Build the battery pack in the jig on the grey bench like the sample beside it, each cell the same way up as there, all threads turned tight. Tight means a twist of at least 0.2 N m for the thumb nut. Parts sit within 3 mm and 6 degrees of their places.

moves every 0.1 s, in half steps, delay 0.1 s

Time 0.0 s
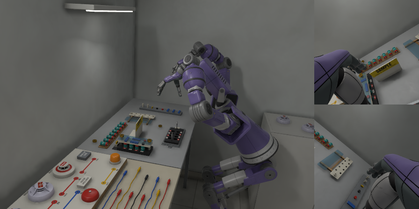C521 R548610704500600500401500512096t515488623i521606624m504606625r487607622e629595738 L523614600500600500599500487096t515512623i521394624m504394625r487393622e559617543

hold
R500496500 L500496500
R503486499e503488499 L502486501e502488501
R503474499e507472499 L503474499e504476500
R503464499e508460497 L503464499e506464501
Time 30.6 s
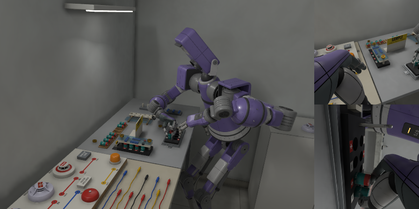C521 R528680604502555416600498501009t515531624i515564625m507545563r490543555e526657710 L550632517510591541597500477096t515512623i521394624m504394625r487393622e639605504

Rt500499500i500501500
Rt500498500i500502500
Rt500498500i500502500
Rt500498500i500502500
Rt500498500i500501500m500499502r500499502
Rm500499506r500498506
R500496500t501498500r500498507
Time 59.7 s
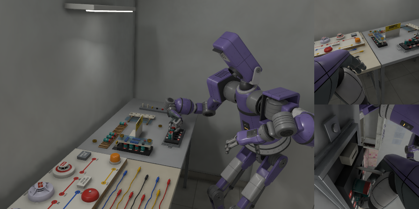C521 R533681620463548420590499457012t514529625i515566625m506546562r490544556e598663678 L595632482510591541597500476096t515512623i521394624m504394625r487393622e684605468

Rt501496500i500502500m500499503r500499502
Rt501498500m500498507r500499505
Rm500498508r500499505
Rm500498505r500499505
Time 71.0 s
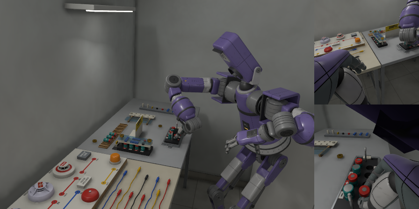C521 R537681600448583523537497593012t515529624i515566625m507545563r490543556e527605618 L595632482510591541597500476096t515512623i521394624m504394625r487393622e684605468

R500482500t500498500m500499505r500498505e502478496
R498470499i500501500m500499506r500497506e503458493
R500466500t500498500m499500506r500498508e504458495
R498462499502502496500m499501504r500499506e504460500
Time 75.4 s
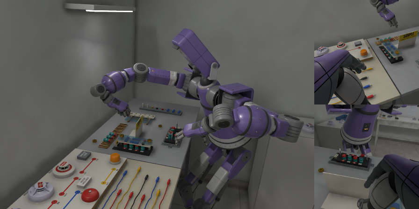C521 R459650599515588545595498470014t515526624i516568625m506544574r490540566e478594630 L545632493510591541597500476096t515512623i521394624m504394625r487393622e633605479

hold
R496496498497506507500i500501500
R490492498493516515500t500505499i500496499m500500499r500500499
R484494497488528526500t500500501i499500500m500500501r500501500e500486553
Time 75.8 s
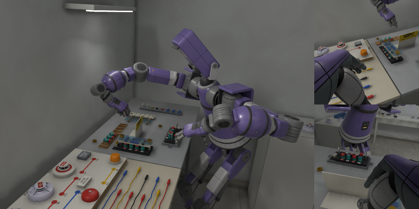C521 R458649599514589543594501467015t515526624i516568625m506544574r490540566e478593631 L545632493510591541597500476096t515512623i521394624m504394625r487393622e633605479

R476502494487538534500t500504499i500496499m500500499
R469510490487548538500t501510498i501490498m500500497r500500497
R464516488492554538500t500498501i500501501m500500501r500499500e508500565
R460522486495560531500m500500501e505504546
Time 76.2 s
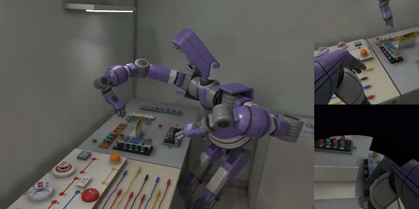C521 R452650597502594533578519440004t516533623i516561624m506544572r490541564e479590643 L545632493510591541597500476096t515512623i521394624m504394625r487393622e633605479

R455528484496566523500t499493501m500500502r500500502
R453532483498568510500t500497500
R450538484496572500500
R449546486490572489500
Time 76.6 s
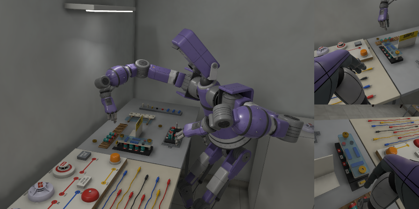C521 R443656593506595530538525411014t515527624i515567626m506543574r490540566e479592649 L545632493510591541597500476096t515512623i521394624m504394625r487393622e633605479

R452552489482570481500
R455560493473564477500
R460566495470556478500
R472568498475540482500e504578511
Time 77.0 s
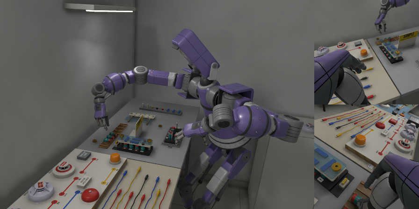C521 R434668590530595507492509401014t515526624i515567626m506543574r490540566e478602650 L545632493510591541597500476096t515512623i521394624m504394625r487393622e633605479

R485560500483522490500e507570508
R495548502491510496500
R500528500
R501512498
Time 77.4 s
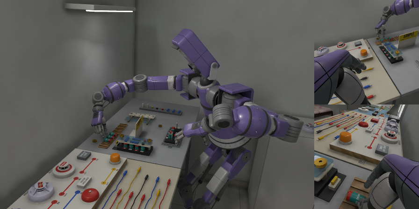C521 R431679589536593492478500403014t515526624i515567626m506543574r490540566e478616651 L545632493510591541597500476096t515512623i521394624m504394625r487393622e633605479

hold
hold
hold
R504504502
R505508502
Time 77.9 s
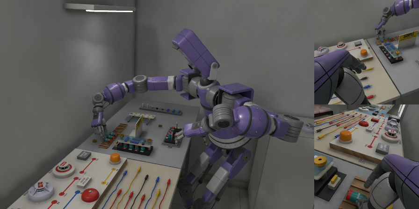C521 R431680589536593492478500402014t515526624i515567626m506543574r490540566e478617650 L545632493510591541597500476096t515512623i521394624m504394625r487393622e633605479

R504514502
R501518498
R501524498
R500526500
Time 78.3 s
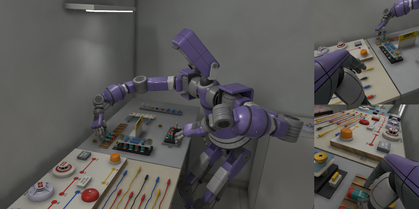C521 R432683589536593492478500402014t515526624i515567626m506543574r490540566e479618650 L545632493510591541597500476096t515512623i521394624m504394625r487393622e633605479

R499520502
R500514500
hold
R500502500
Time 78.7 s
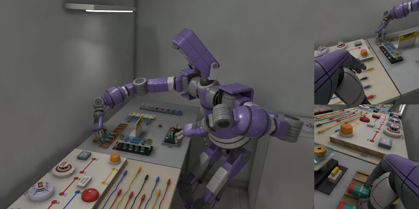C521 R432687589536593492478500402014t515526624i515567626m506543574r490540566e479621649 L545632493510591541597500476096t515512623i521394624m504394625r487393622e633605479

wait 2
Rt500505500i500499500
hold
Rt500505500
Rt500503499i500494499
Rt500506498i501491498m500500498r500500498
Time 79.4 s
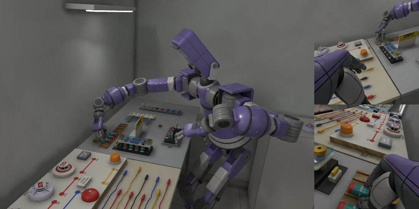C521 R432687589536593492478500402011t515529625i515568626m506543574r490540566e479621649 L545632493510591541597500476096t515512623i521394624m504394625r487393622e633605479

Rm500500497r500500497
R500494500t500507499i501492498m500500497
R500482500t500506499i501492498m500500497r500501498
R502462501499500502500t501508498i501492498m500500497r500501498
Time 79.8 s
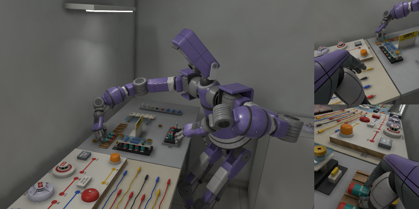C521 R432686589536593492478500402008t515531624i516564625m506544572r490540563e479621649 L545632493510591541597500476096t515512623i521394624m504394625r487393622e633605479

R505444504501500503500t501510497i501491497m500500497r500500497
R513424515502496510500t501509498i501492498m500500497r500500497e507446552
R529406528504490520500t501509498i501491498m500500497e519430579
R545396547506486531500t501511497i502488497m500500497r500501497
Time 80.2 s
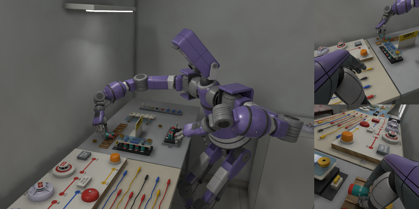C521 R433675590533594493479500402007t515531624i516564625m507544568r490541560e479614656 L544632493510591541597500476096t515512623i521394624m504394625r487393622e633605479

R559400559506484540500t501513496i502486496m500500497
R570410569505480546500t501515495i502485495r500501498
R577422577505478553500t501517495i502483495m500501498r500501498
R579436582502476554500t502518494i503482494
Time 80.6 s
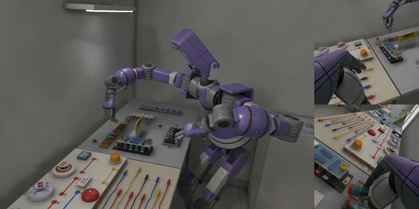C521 R443655602505600499490500400007t515532624i516563625m507544564r490542558e491602680 L545632493510591541597500476096t515512623i521394624m504394625r487393622e633605479

R578454579501476551500t502519494i503481494
R564474566500480544500t502520493i503480493
R543496546499486530500
R523508526499492517500
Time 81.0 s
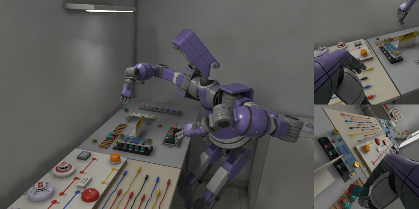C521 R457644618468595497506499400007t515532624i515563625m507545563r490543556e513606702 L545632494510591541597500476096t515512623i521394624m504394625r487393622e633605479

R508508510
Rt501514496i502486496
Rt501508498i501491498m500501499r500501499
hold
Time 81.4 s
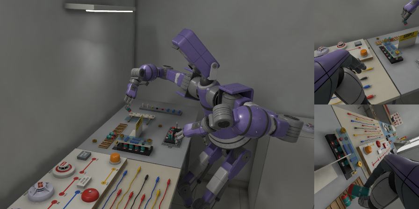C521 R460645622461592495509499400007t515532624i515563625m507545563r490543556e519608705 L545632493510591541597500476096t515512623i521394624m504394625r487393622e633605479

B499501500
B498504500
B496509500
R503498499502500501500 B495514500
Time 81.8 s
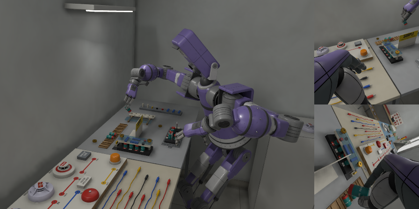C521 R460645622461592495509499400008t515531624i515564626m507546562r490544555e520608705 L545632493510591541597500476096t515512623i521394624m504394625r487393622e634605479

B493519501
B491523501
R501500498 B489527501
B488529500
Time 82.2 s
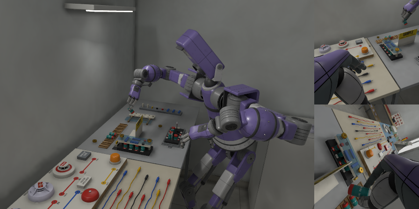C521 R466645616461592496510500400008t515531624i515564626m507546562r490544555e525608699 L551632488510591541597500477096t515512623i521394624m504394625r487393622e640605474

B487532501
B486534501
B485537501
B485537501
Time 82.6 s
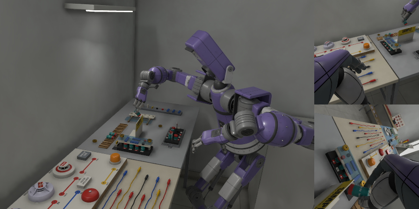C521 R477645606461592496510500400008t515531624i515564626m507546562r490544555e536608689 L562632478510591541597500477096t515512623i521394624m504394625r487393622e651605464

B485538501
B485538501
B484538501
B485536501
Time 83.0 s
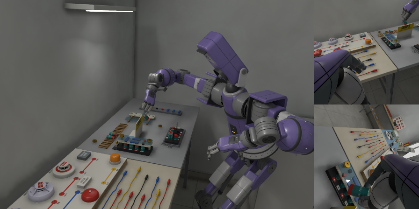C521 R490645594461592496510500401008t515531624i515564626m507546562r490544555e549608677 L576632466510591541597500477096t515512623i521394624m504394625r487393622e665605453

B486535501
B488531500
B489528500
B490525501
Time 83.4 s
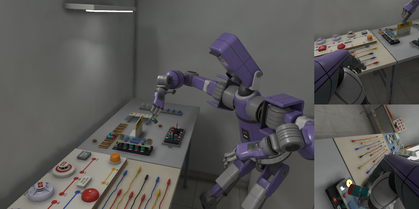C521 R503645583461592496510500401008t515531624i515564626m507546562r490544555e561608667 L588632455509591541597500477096t515512623i521394624m504394625r487393622e677605442

B491522501
B493517501
B495512500
B497508500
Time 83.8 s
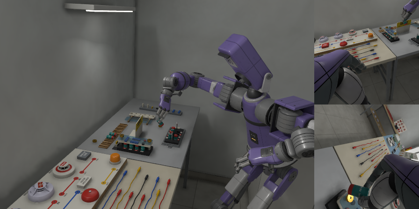C521 R511645576461592496511500401008t515531624i515564626m507546562r490544555e568608660 L597632448509591541597500478096t515512623i521394624m504394625r487393622e685605436

hold
hold
hold
hold
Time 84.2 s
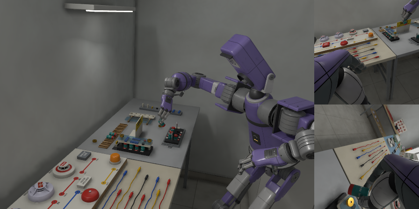C521 R512645574461592496511500401008t515531624i515564626m507546562r490544555e570608659 L598632447509591541597500478096t515512623i521394624m504394625r487393622e687605434

hold
hold
R508494510493498506500
R520490524484494510500
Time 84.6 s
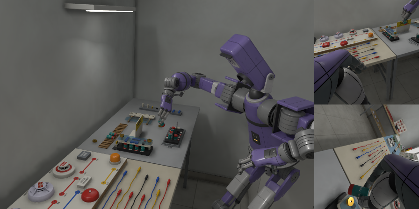C521 R512645575461592496511500401008t515531624i515564626m507546562r490544555e570608659 L598632447509591541597500478096t515512623i521394624m504394625r487393622e687605434

R539498546473486521500
R556514565467482529500e647556538
R569532580471480540500t500511497i502488496r500500501e674580519
R576546585480478548500t500513496i502486495e680602489
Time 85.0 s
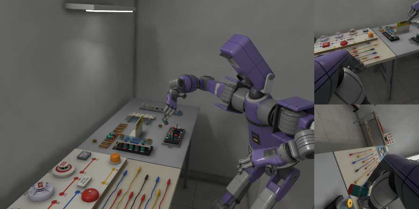C521 R519645583450583477520485403008t515531624i515564626m507546562r490544555e590616665 L598632447509591541597500477096t515512623i521394624m504394625r487393622e687605434

R578560581496474553500t501515495i503485494e666590467
R576572576509474557500t501517494i503483494e643548459
R563578566520476553500t501520494i503482494e611504469
R552582554522480547500t502520493i503481493e578468483
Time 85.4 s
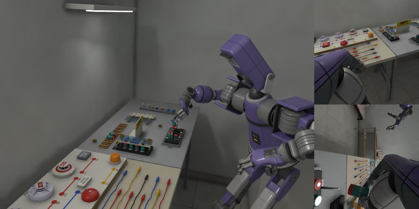C521 R534656600428557461541491409008t515531624i516563625m507546562r490544556e626633661 L598632447509591541597500478096t515512623i521394624m504394625r487393622e687605434

R534574537518486532500e539464496
R519564522513490519500e513480501
R507548508e494494504
R501532503e490492507
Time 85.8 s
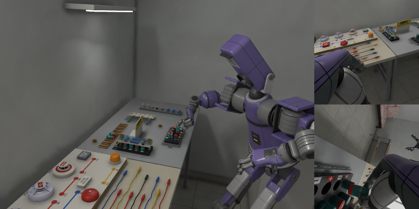C521 R541671608419542459550514415007t515532624i516563625m507546562r490544556e637628658 L598632447509591541597500478096t515512623i521394624m504394625r487393622e687605434

R500514500t502517494i503483494e491494505
Rt501511497i501489497r500500499e497494503
R500500500t501508498i501491498
hold
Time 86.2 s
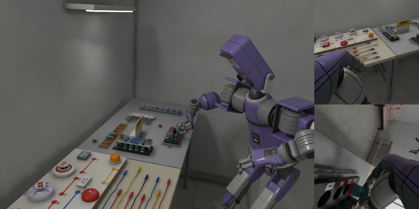C521 R542675608419542459551515415008t515532624i516563625m507546562r490544556e636627659 L598632447509591541597500478096t515512623i521394624m504394625r487393622e687605434

hold
hold
R498500499
R496498500
R495498502
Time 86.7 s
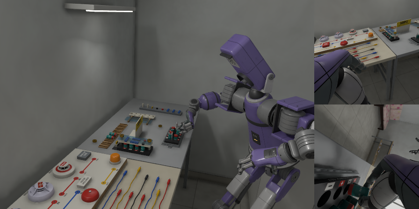C521 R541675608419542459551515415008t515531624i516564626m507546562r490544555e635627659 L598632447509591541597500478096t515512623i521394624m504394625r487393622e687605434

R495498502501500498500
R496500500
R497504501
R500508500
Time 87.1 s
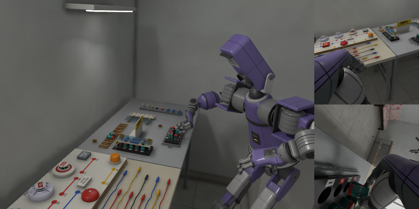C521 R540675609419543459551515415008t515531624i516564626m507546562r490544555e634627660 L598632447509591541597500478096t515512623i521394624m504394625r487393622e687605434

R500506500
R500504500
R500504500
R503506499
